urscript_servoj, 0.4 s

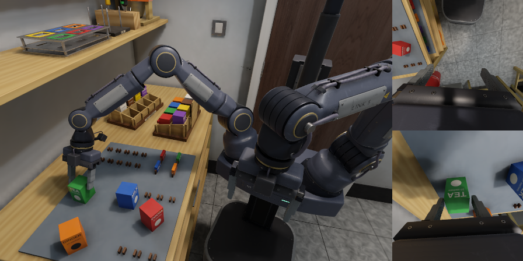R joints 44 35 -3 72 10 47 -64, 486 -587 75, 37 6 -93, -16 99 0, 63. L joints -41 36 -4 74 -14 83 41, 445 -33 267, 0 0 -100, 0 100 0, 110. Torso joints 498. Base. Camera 777 -37 655, -75 -34 -57, -44 89 5
servoj([0.7689, 0.6092, -0.0591, 1.2557, 0.1698, 0.8180, -1.1231]) # right
rq_move(109) # right
servoj([-0.7162, 0.6293, -0.0612, 1.2917, -0.2397, 1.4451, 0.7196]) # left
rq_move(0) # left
set_torso([0.498])
set_base([0.000, 0.000, 0.0000])

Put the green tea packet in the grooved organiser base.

servoj([0.7697, 0.6100, -0.0589, 1.2543, 0.1701, 0.8191, -1.1236]) # right
rq_move(128) # right
